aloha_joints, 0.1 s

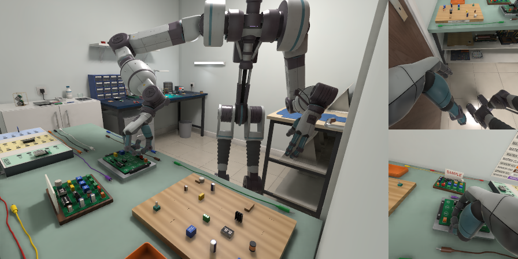R joints 3 79 -39 123 6 -55 124, 461 -445 45, 25 23 -94, 69 -72 0, 0, tips 24 48 133, 28 68 135, 9 55 92. L joints -22 19 5 138 38 -91 10, 256 187 50, -40 -26 -88, -91 25 34, 119, tips 21 14 152, 30 -130 154, 6 -130 154. Torso joints 569. Base. Camera 1132 -182 376, -95 -8 -31, -9 100 2
[-0.378, 0.326, 0.080, 2.415, 0.655, -1.591, 0.169, 1.00, 0.021, 0.014, 0.152, 0.030, -0.130, 0.154, 0.006, -0.130, 0.154, 0.047, 1.386, -0.680, 2.145, 0.110, -0.963, 2.167, 0.00, 0.024, 0.048, 0.133, 0.028, 0.068, 0.135, 0.009, 0.055, 0.092, 0.569, 0.000, 0.000, 0.000]

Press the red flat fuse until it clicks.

[-0.377, 0.326, 0.079, 2.415, 0.654, -1.592, 0.170, 1.00, 0.021, 0.013, 0.152, 0.030, -0.130, 0.154, 0.006, -0.130, 0.154, 0.045, 1.371, -0.683, 2.130, 0.098, -0.958, 2.165, 0.00, 0.024, 0.050, 0.133, 0.028, 0.066, 0.135, 0.009, 0.055, 0.093, 0.569, 0.000, 0.000, 0.000]
